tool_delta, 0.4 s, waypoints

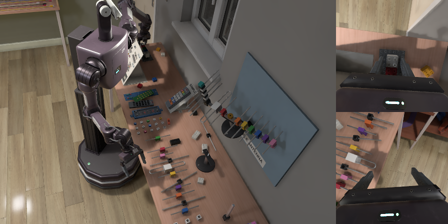R -56 1339 823, 34 88 -34, -71 0 -71, 110. L -101 1383 2077, -11 96 25, 92 0 38, 47. Base. Camera 1448, 6 73 68, 100 -9 0

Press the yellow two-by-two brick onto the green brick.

R500500500 L503500490500500500503 B500500500
